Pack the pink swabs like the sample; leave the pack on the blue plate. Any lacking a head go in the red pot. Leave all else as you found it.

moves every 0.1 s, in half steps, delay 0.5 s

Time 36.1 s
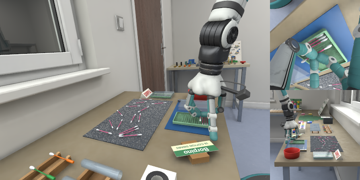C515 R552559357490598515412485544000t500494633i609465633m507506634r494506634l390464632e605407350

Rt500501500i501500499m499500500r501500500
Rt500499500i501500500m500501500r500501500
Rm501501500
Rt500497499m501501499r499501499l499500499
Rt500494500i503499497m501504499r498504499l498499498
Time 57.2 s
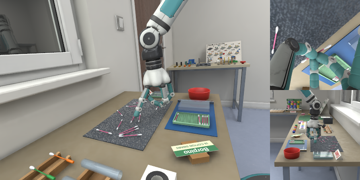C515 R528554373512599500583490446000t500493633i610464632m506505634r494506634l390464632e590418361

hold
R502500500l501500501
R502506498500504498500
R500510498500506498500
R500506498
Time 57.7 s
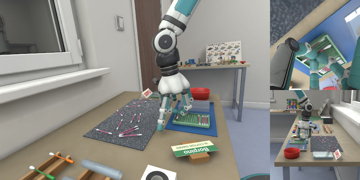C515 R537558364517599501588485454000t500493633i609464632m506505634r494506634l390464632e591417358

R502502500500502500500
hold
hold
Rm498499499r502499499
Rt500501500m499500500r501500500
Rt500499500m500501500r500501500
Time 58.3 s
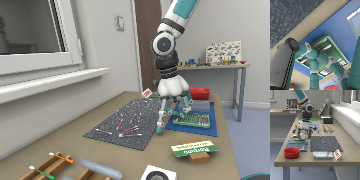C515 R536559364518598500586484452000t500493633i609464632m506505634r494506634l391464632e589419358

hold
Rt500498499m501501499r499501499
Rt500495500i502499498m501504499r499503499l498499498
Rt500493500m502505499r498505499l497499498
Ri503499497l497499497
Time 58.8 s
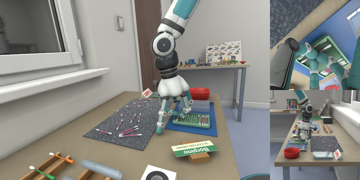C515 R536560364518598500586484452001t500493633i609464632m507506634r493506634l391464632e589419358

Rt500497500m501503500
Rl499500499
R502496500l497499497
R502494500
R502490500
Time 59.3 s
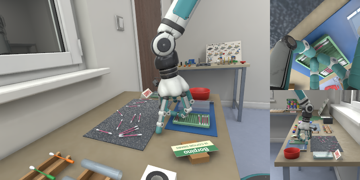C515 R536560364518598500586484452011t500486633i611464631m509510633r492511633l388463630e589419358

R502484500
R500480500500502500500
R487482493500512502500
R467486485500526506500
R438490471501546508500
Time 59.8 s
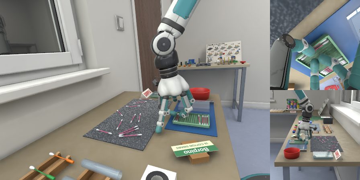C515 R536559364518598500586484452014t500485633i612463629m509512633r491512633l389464630e590418358

R413492459501566510500
R398496452503576512500
R394498451507578513500
R396504451507578513500
R403510454507574511500
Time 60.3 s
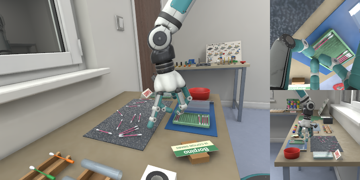C515 R528555360515599497575487435014t500485633i613463629m509512633r491512633l388464630e589419357

R428522466507554507500
R456528478506534504500
R481518490502516504500
R496504498
hold
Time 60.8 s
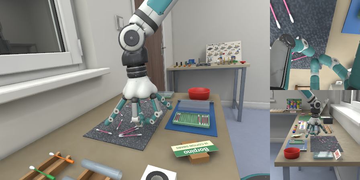C515 R499556347502600497513497401014t500485633i613463629m509512633r491512633l388464630e578430351

hold
hold
hold
R504510498500502500500
R504518498
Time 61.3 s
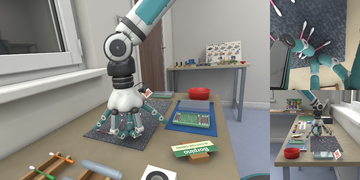C515 R493560344500600500498500400014t500485633i613463629m509512633r491512633l388464630e574436349

R502514498
hold
hold
Rt500502500m498499500r502499500l499500499
Rt500505500m497496500r503496500
Rt500505500
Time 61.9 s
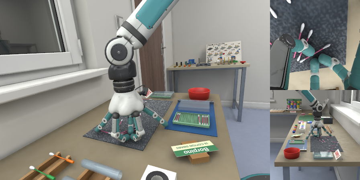C515 R493563344500600500497500400014t500485633i613463629m509512633r491512633l388464630e573437348

Rt500505500m497496500r503496500
Rt500505500m496496500r504496500
Rt500505500m496496501r504496501
R504498502t500502500
R504494502t500500499i499500501m498500498r502499498
R506484504500498500500i498501502l499500499
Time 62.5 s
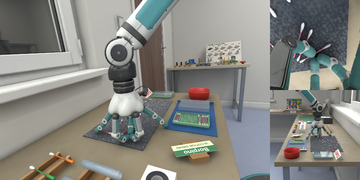C515 R493563343500600500497500400005t500490633i613463629m507508633r493509633l389464631e573437348

R517460509500488500500t500501498
R539442515498474498500t500502499i498501502m497499498r503499498
R570450530494452496500l499499499
R597466542493432491500
R610482549493422489500i499500501
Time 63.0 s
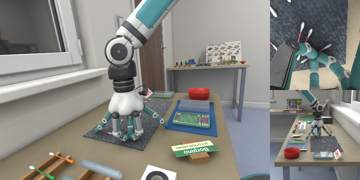C515 R493562344500600500497500400000t500493633i612463629m506506634r494506635l390464631e574436348

R614496549493418487500t500502499l499500499
R612506549495418486500
R603514546497424488500
R578524534499444490500
R551530520500464494500l501500501
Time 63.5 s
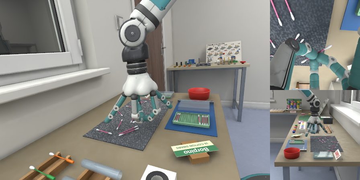C515 R510551351505600496539495408000t500493633i610464632m507506633r494506634l390464632e586421354

R525520508500482496500
R508506503
Rl499500499
Rl499500499
R502500500
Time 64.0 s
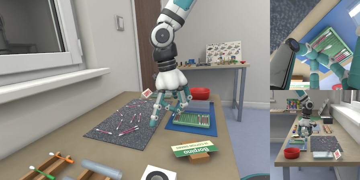C515 R535555362516599499584486448000t500494633i610464632m507506634r494507634l390464631e592416357

R502506500500502502500
R500510500500504502500
R502506500
hold
R502498500
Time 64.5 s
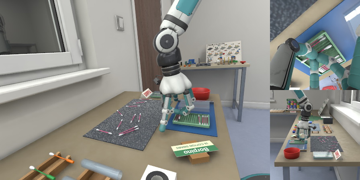C515 R538558363518598501588484455000t500494633i609464632m507506634r494507634l391465633e591417357

hold
Rt500501499m497499499r502499499
Rm499500500r501500500l499500499
Rt500499500m500501500r500501500l499500500
Rm501501500
Rt500497500i501500499m501501499r499501499
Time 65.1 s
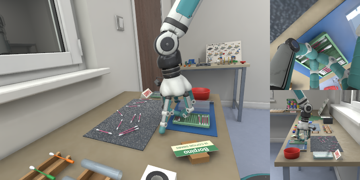C515 R538559363517599500587485453000t500494633i609464632m507506634r494507634l392465633e590418358

Rt500494500i502499498m502504499r498504499l497499497
Rt500493500m502505499r498505499l496499497
Ri502499498m501504500l496499497
Ri502500498m500502500
Rl499499499
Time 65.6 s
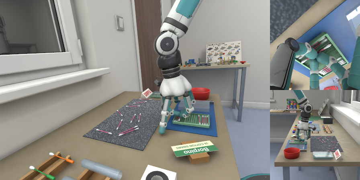C515 R538559363517599500587485453003t500492633i609464632m508507634r493507634l392465633e590418358

Ri501500499
R502494500
R502490500
R502484500
R502480502500502500500
R493484511500510500500
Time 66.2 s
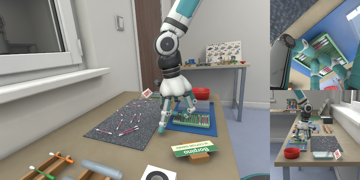C515 R538559363517599500587485453013t500486633i612464629m509511633r491512633l388463630e590418358

R478488526502522502500
R454490548502540506500
R434492567501556508500
R421496582503570510500
R413496589505576510500
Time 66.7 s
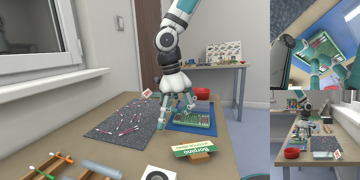C515 R537556364517599500585485450013t500485633i613464629m509511633r491512633l387463629e592416358

R410498591507578511500
R413502589507578511500
R419506584507572509500
R428512574507564507500
R448522554508546505500
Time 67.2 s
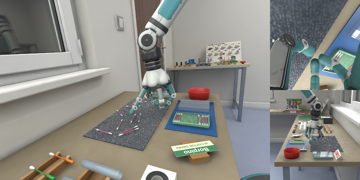C515 R518554383509600495547492412013t500485633i613464629m509511633r491512633l387463629e586423368

R469528532506528502500
R487518513504514502500
hold
hold
hold
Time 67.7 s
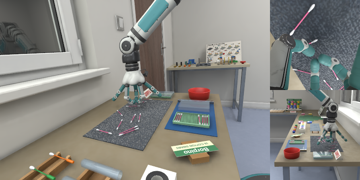C515 R496558404501600499486499401013t500485633i613464629m509511633r491512633l387463629e576438377

hold
R502498500
R502504500
R500514498498498500500
R500516498
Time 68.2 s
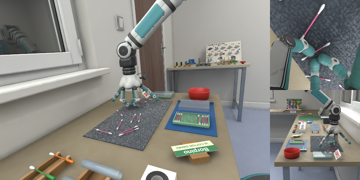C515 R494561406500600501480501402013t500485633i613464629m509511633r491512633l387463629e575441378

R502508500500498500500
R502500500
hold
Rr501500500
Rt500504500m498497500r502497500
Rt500505500m497496500r503496500
Rt500505500m497496500r503496500
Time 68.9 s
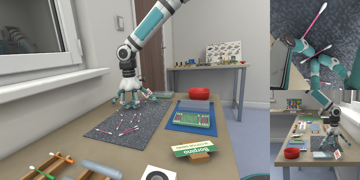C515 R494563406500600500481500402013t500486633i613464629m509511633r491512633l387463629e574443378

Rt500505500m497496500r503496500
Rt500505500m496496501r503496500
Rt500505500m496496502r504496501
Rt500500499m498500499
Rt500500499i499500501m498500498r502500498l501500501
R504500502t500501498i498501502l501501501
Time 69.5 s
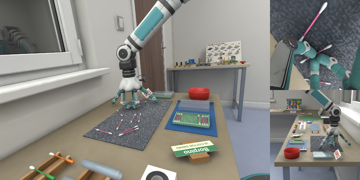C515 R494563405500600500481500402003t500491633i613464629m507507633r493508633l387463629e574443378

R504490502t500502499m497499498r502500498
R508472495498496500500i498501502l501501501
R519454483498486500500l502500501
R539450465496470500500l502500502
R563458441494450498500i499500501
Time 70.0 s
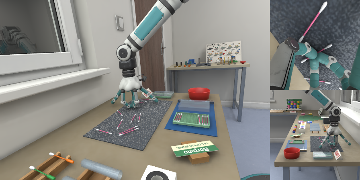C515 R494563406500600500481500402001t500493633i612464630m506506633r494507634l388463630e574443378

R580472424492434495500
R591484415493426493500l500501500
R596494409493422489500l499500499
R598500408493420489500
R593506411495424490500
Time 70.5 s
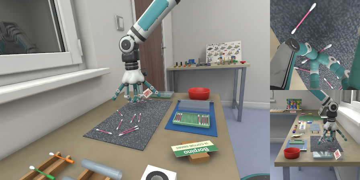C515 R502553398501600497504497400000t500493633i610464632m506506634r493507634l390464631e581431374

R587510419497430490500
R570518433499444492500
R548528456498464494500
R526524478498480496500
R511512493
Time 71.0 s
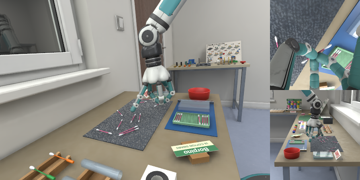C515 R528552373512599497570489429000t500493633i610464632m506506634r493507634l392465633e591417363

hold
R502498500500500500500
hold
hold
R502504500500506500500
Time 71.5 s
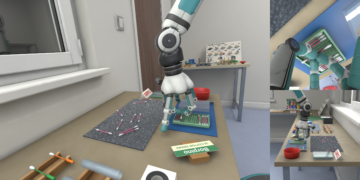C515 R539558362517598500588485454000t500493633i610464632m506506634r493507634l391465633e592416357

R502510500500510500500
hold
hold
R502498502
hold
hold
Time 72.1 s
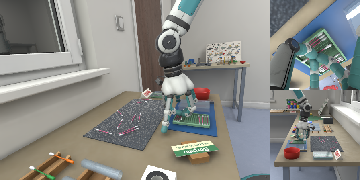C515 R539559362518598500586485451000t500493633i610464632m506506634r493507634l391465633e591417357

hold
Rm499499499r501499499l499500499
Rt500501500m500499500r500499500l499500500
Rt500499500m500501500r500501500
Rm501501500r500501500l499500499
Rt500497500m501502500r499502500
Rt500494500i502499498m502504499r498504499l498499498
Rt500493500m501505499r498505499l497499497
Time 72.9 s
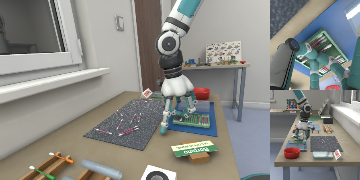C515 R539559363518598500586485451001t500493633i610464632m507506634r493507634l392465634e591417357

Ri503499497r499503499
hold
Rl498499499
R502496500
R502492500
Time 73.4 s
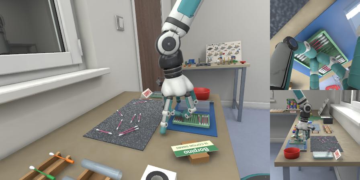C515 R539559363518598500586485451009t500488633i611464631m508509633r492510633l390465632e591417357

R502488500
R502482500
R496482500500504500500l498499498
R484486499500514500500
R460490495500528504500
R432492493502546506500l500500499
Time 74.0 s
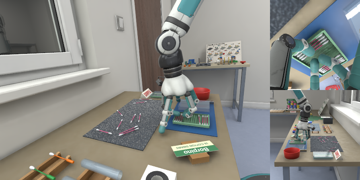C515 R539559363518598500586485451013t500485633i613463629m509512633r491511633l388464630e592417357

R408494491502564506500
R389496487503576508500
R379496486505582508500
R375496484505584508500l499500500
R375498484507584509500l500500501
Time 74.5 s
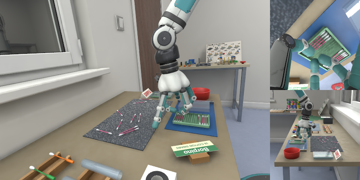C515 R532555362516599497577486438013t500485633i613463629m509512633r491511633l387463629e590418357

R375502486507586507500l500500501
R385508487507580507500
R399512488508568505500
R423516490506554502500
R450524494504536502500l499500499
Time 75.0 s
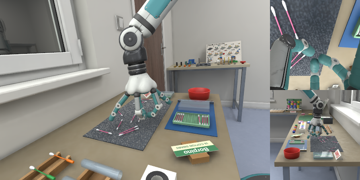C515 R499555357506600494514493401013t500485633i613463629m509512633r491511633l387463628e576433356

R474520498504518502500
R492508499502506502500
Rl498499498
hold
hold
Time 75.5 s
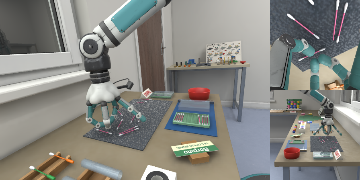C515 R472559354501600499452500412013t500485633i613463629m509512633r491511633l388464630e564455353

Rl499500499
hold
R504496500
hold
hold
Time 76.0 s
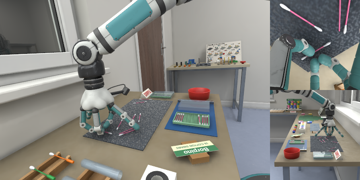C515 R469561354500600500448500415013t500485633i613463629m509512633r491511633l387463629e563457353

hold
R502508500
R502516500
R502512500
R502502500500502502500
hold
